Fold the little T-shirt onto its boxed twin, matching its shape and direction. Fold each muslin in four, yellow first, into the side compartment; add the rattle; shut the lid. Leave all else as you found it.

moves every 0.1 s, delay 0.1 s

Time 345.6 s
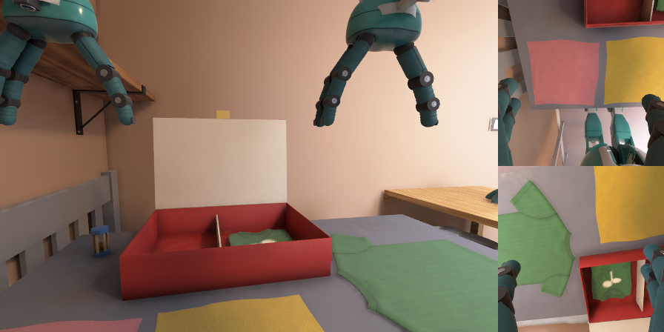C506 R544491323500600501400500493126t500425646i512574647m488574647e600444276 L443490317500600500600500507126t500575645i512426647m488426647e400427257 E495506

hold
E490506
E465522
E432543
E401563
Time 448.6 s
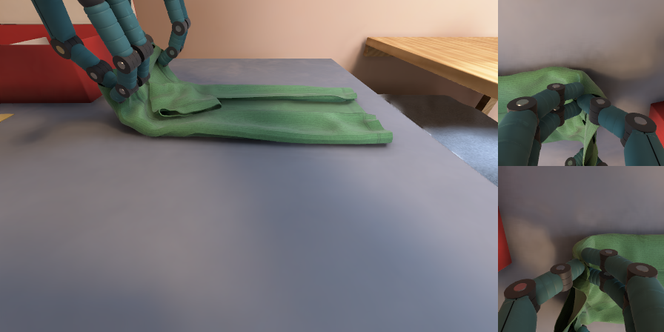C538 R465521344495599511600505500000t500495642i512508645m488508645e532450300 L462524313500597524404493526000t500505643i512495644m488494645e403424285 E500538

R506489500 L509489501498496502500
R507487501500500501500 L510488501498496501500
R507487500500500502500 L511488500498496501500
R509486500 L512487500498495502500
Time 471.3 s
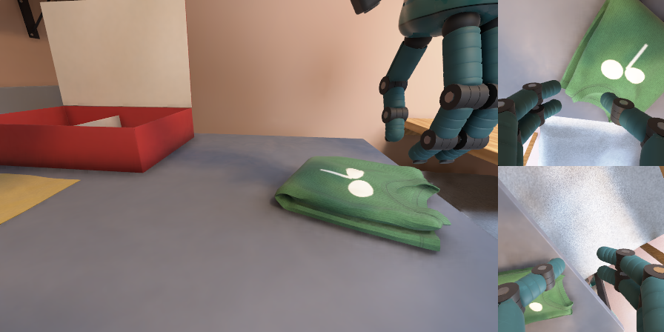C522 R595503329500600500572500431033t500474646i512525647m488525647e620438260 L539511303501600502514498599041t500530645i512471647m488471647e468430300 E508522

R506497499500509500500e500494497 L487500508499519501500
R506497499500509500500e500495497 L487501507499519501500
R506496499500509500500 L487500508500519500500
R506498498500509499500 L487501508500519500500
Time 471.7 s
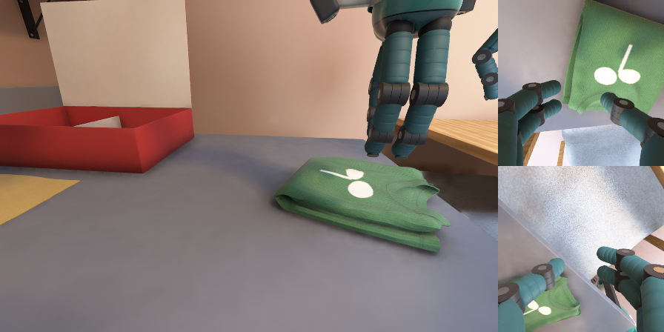C522 R598503329500600500562500422033t500474646i512525647m488525647e621437258 L534511307501600501541498591041t500530645i512471647m488471647e462432303 E508522

R506496498500509499500 L488499508499519501500e489501503
R505498498500509500500 L488500508499519501500
R505498499500509500500 L489500509500519500500
R505498499500509500500 L490501509500519499500
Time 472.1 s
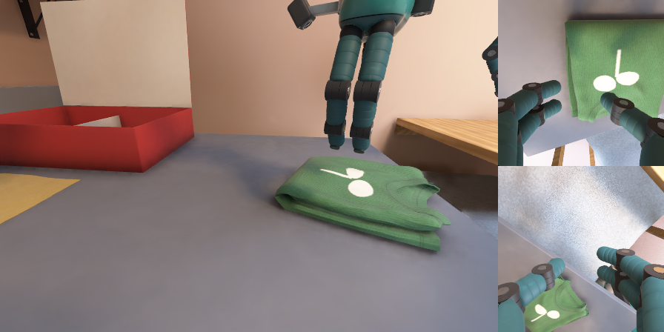C523 R603507328500600500552500414033t500474646i512525647m488525647e624441257 L532516310501600500563499577041t500530645i512471647m488471647e460439306 E508522

R504498498500509500500 L490501510500519498500
R504498498500509500500 L491501513500519497500
R504498498500508500500 L491502516500519496500
R503498499500508500500 L491503519500518496500
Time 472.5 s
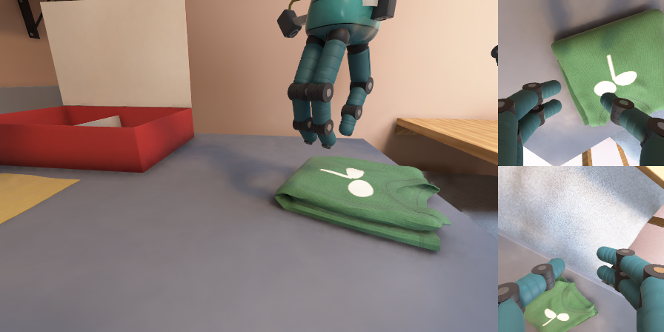C523 R605506328500600500540500408033t500474646i512525647m488525647e625441256 L529517316505600499583496556041t500530645i512471647m488471647e454442308 E508522

R503499499500508500500 L491503520500518496500
R503499498500508500500 L492504521500518496500
R503499498500508500500 L492505521500519496500
R502499498500508500500 L493505521500519495500
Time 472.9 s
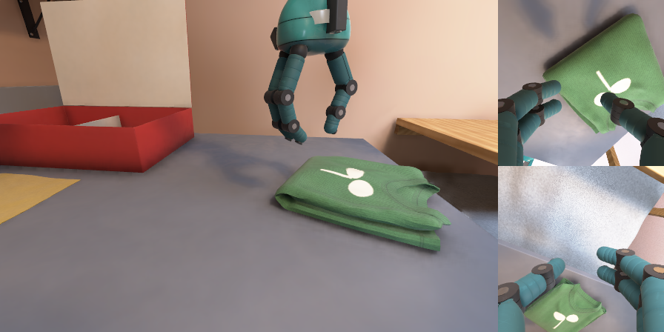C523 R606505327500600500529500404033t500474646i512525647m488525647e626441255 L525518325510599497594491532041t500530645i512471647m488471647e448448310 E508522

R502499499500507500500 L494505520500519495500
R501500499500507500500 L495506517500518496500
R501500499499507500500 L496507515500519496500
R501500498499506500500 L497507511500519496500
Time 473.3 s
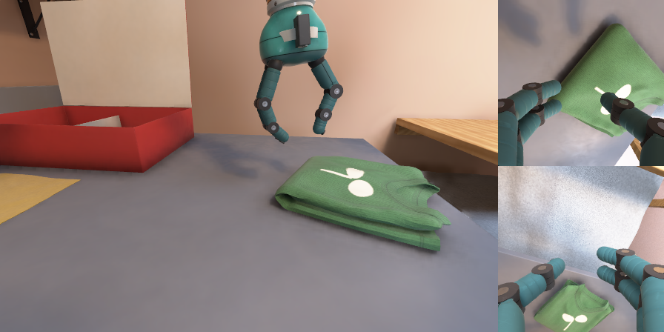C523 R606505326500600500518500402033t500474646i512525647m488525647e626441255 L523521332515599492599485504041t500530645i512471647m488471647e445454311 E508522

R501499499500506500500 L498507508500519495500
R501499498500506500500 L499507504500518494500
R500500499500505500500 L499508501501517493500
R500500499500505500500 L500510500502517492500
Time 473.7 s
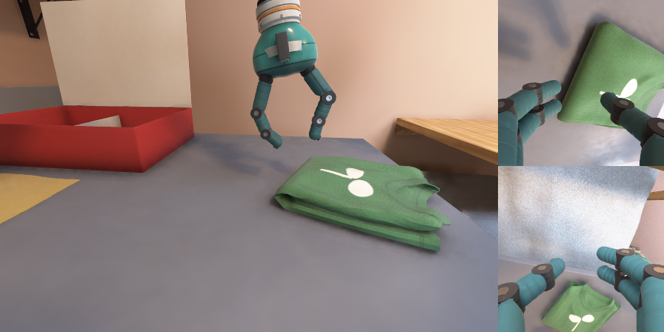C523 R607505326500600500510500400033t500474646i512525647m488525647e626441254 L523524334521597488595477478041t500530645i512471647m488471647e442459312 E508522

R500500499500505500500 L500512500501517492500e491511500
R500500499500504500500 L501512499501517492500
R500500499500504500500 L501512499501516492500
L501508499501510495500
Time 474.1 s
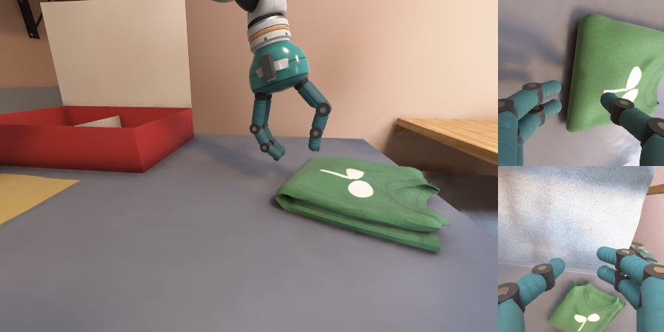C522 R603500325500600500504500400033t500474646i512525647m488525647e624435253 L520524333529594483583467455041t500530645i512471647m488471647e436460311 E508522

hold
L500500500500501500500
hold
hold
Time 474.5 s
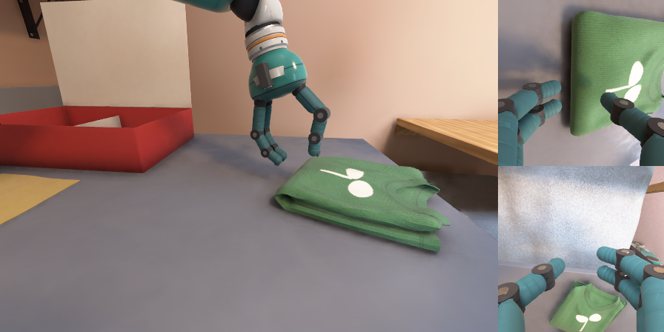C522 R603500325500600500503500400033t500474646i512525647m488525647e624435253 L520524333530594482581466452041t500530645i512471647m488471647e436461311 E508522

L501502500
L501504500
L501506499
L501506499
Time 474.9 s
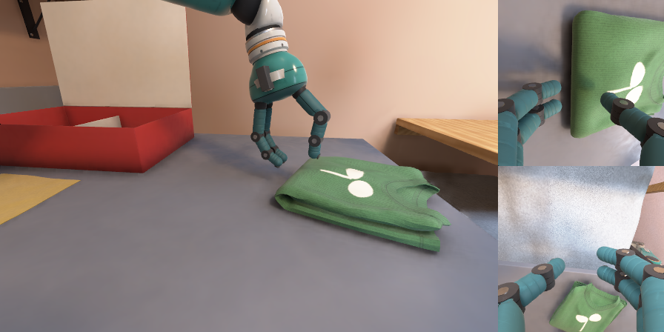C522 R603500325500600500503500400033t500474646i512525647m488525647e623435253 L520526333530594482581465452041t500530645i512471647m488471647e436461311 E508522

L501507499
L501508500
L501509500
L500508499
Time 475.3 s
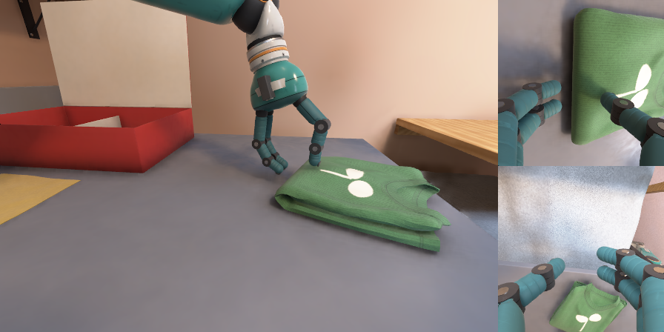C522 R603500325500600500503500400033t500474646i512525647m488525647e623435253 L521529333530594482581466452041t500530645i512471647m488471647e437463311 E508522

L500508499
L501507500
L501506500
L501504500
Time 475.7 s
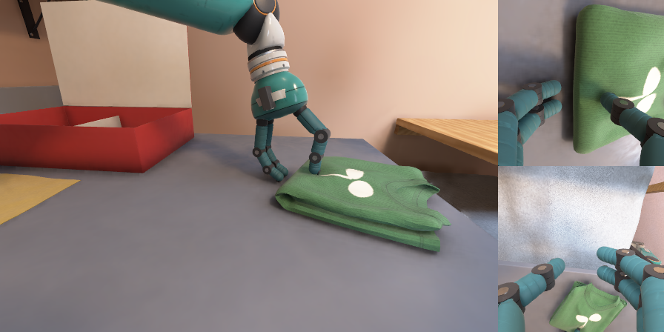C522 R603500325500600500503500400033t500474646i512525647m488525647e624435253 L521532333530594482581466452041t500530645i512471647m488472647e438465311 E508522

L501503499
L502503498m500501500
L503503498t500496499i500503499m500504499
L503503498t500490498i500507499m500507499
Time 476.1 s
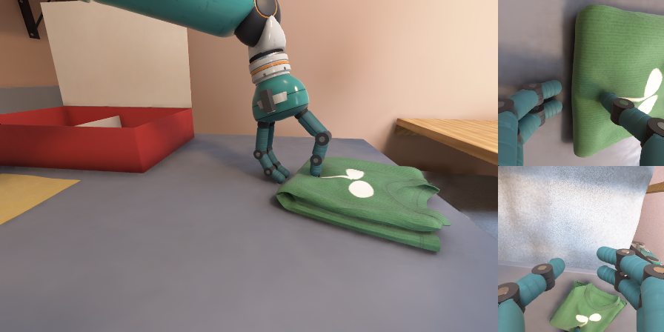C522 R603500325500600500503500400033t500474646i512525647m488525647e624435253 L522533332530594483581466452039t500529645i512472646m488473646e438465311 E508522

L503503498t500484495i500512497m500512497
L503502498t500483495i500513497m500513497
L502501498t500483494i500514496m500514496
L502500499t500487496i500512497m500512497
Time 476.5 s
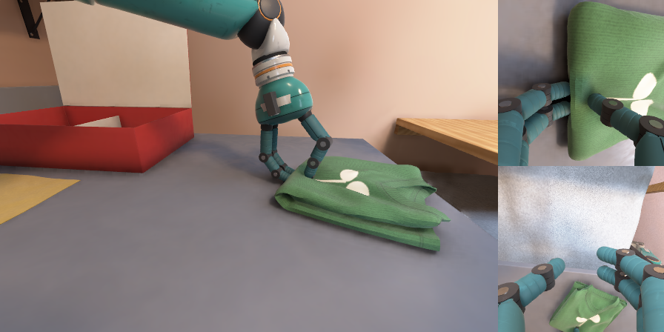C522 R603500325500600500503500400033t500474646i512525647m488525647e623435253 L523534331530594482581466452007t500511640i512486643m488487643e439466311 E508522

L502500499t500490497i500510498m500510498
L503499499t500494499
L503499498t500495500i500505500m500506499
L503499498t500493498i500507499m500508498
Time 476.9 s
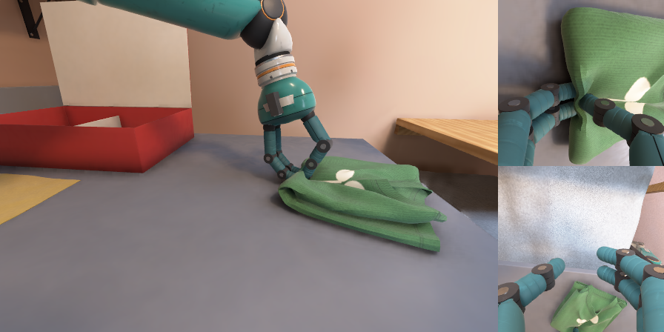C522 R603500325500600500503500400033t500474646i512525647m488525647e623435253 L524533331530594482581466452000t500507641i512490644m488490644e440466311 E508522

L503499499
L502498499t500490495i500510496m500511496
L502498499t500487494i500512495m500513495
L502499499
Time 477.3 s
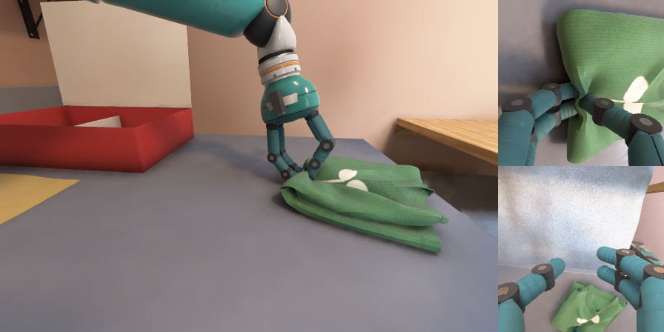C522 R603500325500600500503500400033t500474646i512525647m488525647e623435253 L525533330530594482581466452000t500507641i512491644m488491645e440465311 E508522

L502500499m500513494
Lm500513495
Lt500487493i500512495
Lt500486493m500514494
L501500499i500513495
hold
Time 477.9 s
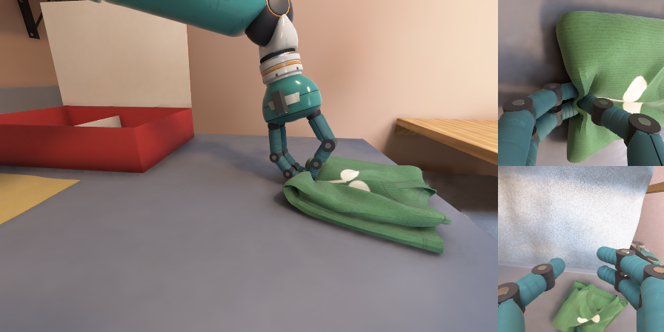C522 R603500325500600500503500400033t500474646i512525647m488525647e623435253 L525533330530594482581466452000t500506642i512492644m488492645e441465311 E508522

Li500513494m500514493
Lt500485493
Li500513494
hold
Lt500485492i500514494m500515494
hold
Lm500516493
Li500515493
Lt500484491
L500499500
L501495500500499499500
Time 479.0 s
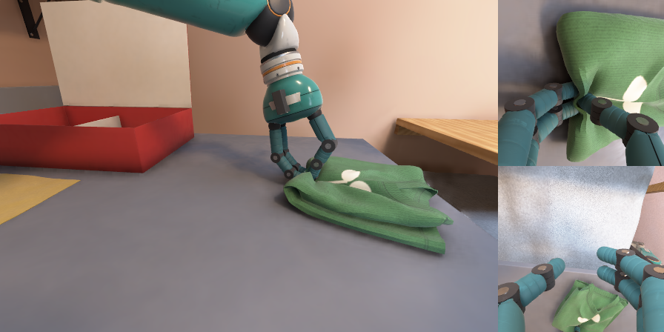C522 R603500325500600500503500400033t500474646i512525647m488525647e623435253 L525533330530594482581466452000t500506642i512492645m488492646e441465311 E508522

L501491499499499498500
L501488499499500498500
L502487499499500498500
L502485499498500497500
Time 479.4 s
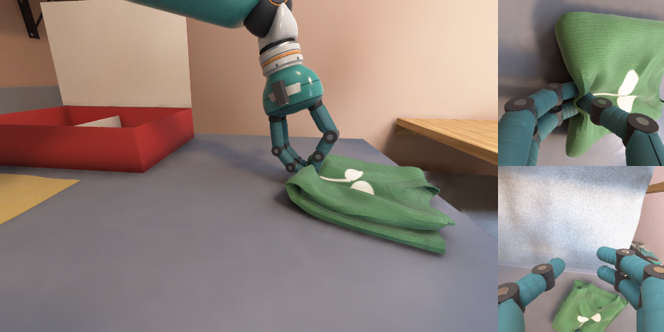C522 R603500325500600500503500400033t500474646i512525647m488525647e624435253 L526527329533593481580462453000t500506642i512492645m488492646e439464311 E508522

L502485499498500497500
L503483499498500496500
L504482498498500496500
L504481498498500496500
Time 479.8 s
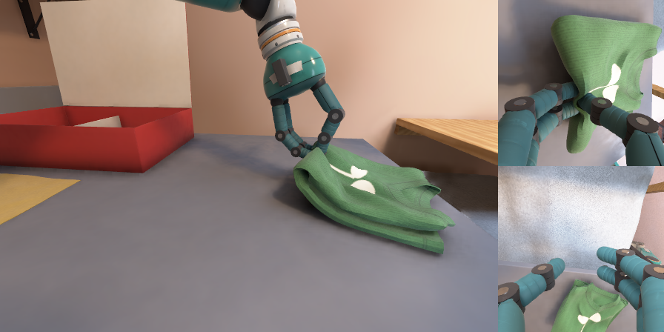C522 R603500325500600500503500400033t500474646i512525647m488525647e624435253 L528520329538590478578457454000t500506642i512492645m488492646e438462311 E508522

L505480498497500496500
L505479497497500496500
L506479496498500497500
L507479496498500497500
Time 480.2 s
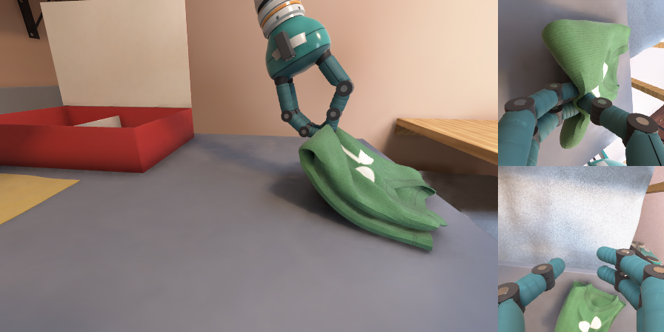C522 R603500325500600500503500400033t500474646i512525647m488525647e623435253 L530512327542587476576451456000t500506642i512492645m488492646e437460311 E508522

L507479496498500496500e502491500
L507479496498500496500
L506478497498500496500
L506479497497499496500
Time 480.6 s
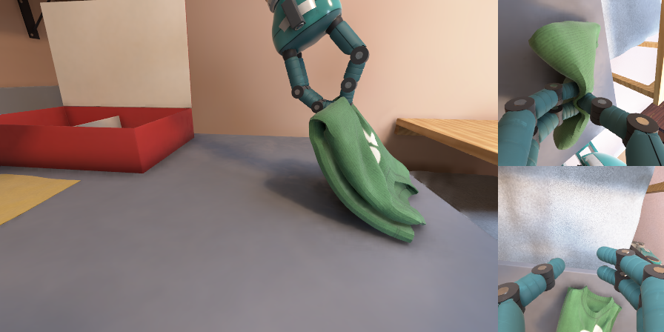C522 R603500325500600500503500400033t500474646i512525647m488525647e623435253 L533501325547584473572445458000t500506642i512492645m488492646e437457311 E508522

L505479497498499496500
L505479497498498497500
L504479498498497497500
L504480498499497497500
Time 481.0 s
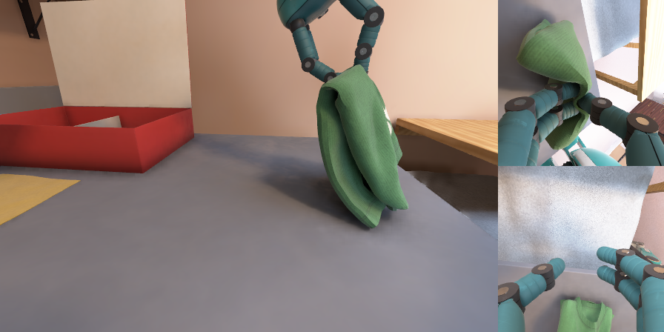C522 R603500325500600500503500400033t500474646i512525647m488525647e623435253 L535493324552581472571441461000t500506642i512492645m488492645e437454311 E508522

L503481498499498497500
L503483498499498498500
L503484498499498498500
L503485498499498498500
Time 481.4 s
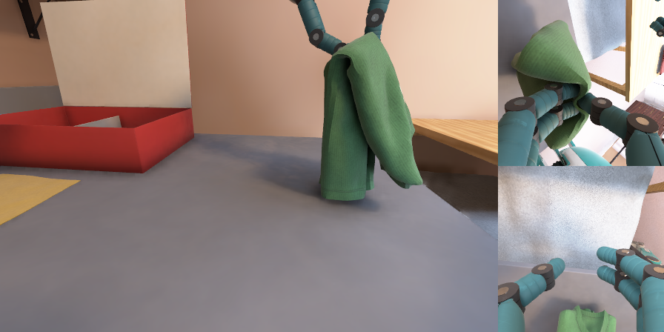C522 R603500325500600500503500400033t500474646i512525647m488525647e623435253 L537485323556578473570438465000t500506642i512492645m488492645e436451310 E508522

L502486499498498498500
L502488499499498498500
L501490499
L501494500500499499500
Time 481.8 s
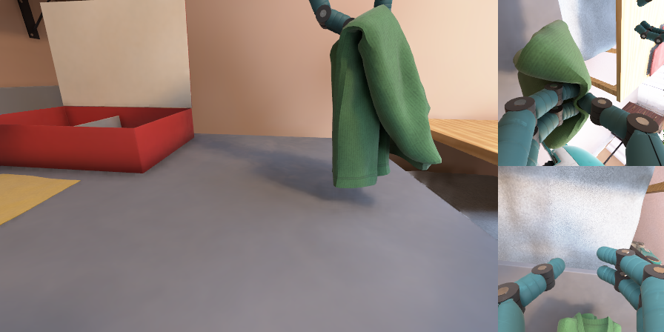C522 R603500325500600500503500400033t500474646i512525647m488525647e623435253 L537480323558577473570436467000t500506642i512492645m488492645e436449310 E508522

hold
L500499500
hold
hold
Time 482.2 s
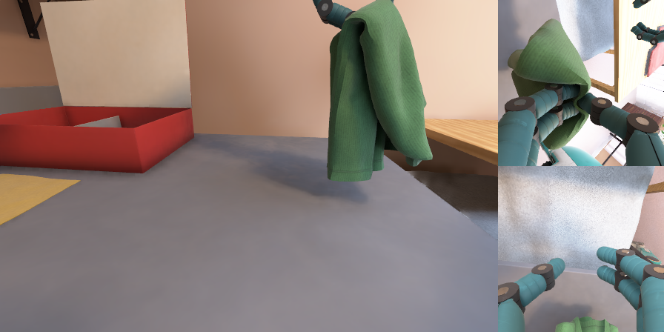C522 R603500325500600500503500400033t500474646i512525647m488525647e623435253 L537480323559577473569436468000t500506643i512492645m488492645e436449310 E508522

hold
hold
hold
hold
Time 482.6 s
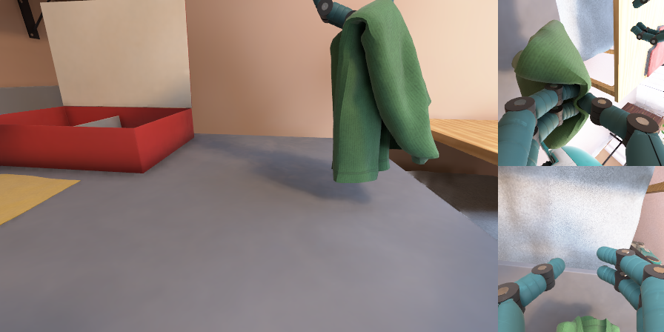C522 R603500325500600500503500400033t500474646i512525647m488525647e623435253 L537480323559577473569436468000t500506643i512492645m488492645e436449310 E508522

hold
hold
hold
hold
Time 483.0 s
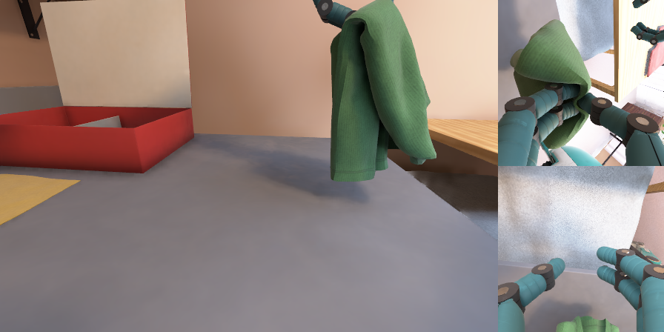C522 R603500325500600500503500400033t500474646i512525647m488525647e623435253 L537480323559577473569436468000t500506642i512492645m488492645e436449310 E508522

hold
hold
hold
hold
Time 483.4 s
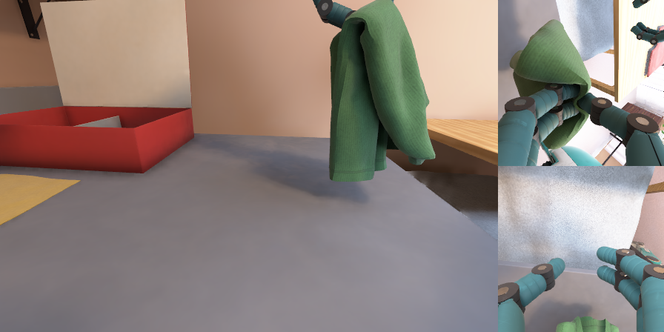C522 R603500325500600500503500400033t500474646i512525647m488525647e623435253 L537480323559577473569436468000t500506642i512492645m488492645e436449310 E508522

hold
hold
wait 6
L498498502500499500500
L496495504500497501500
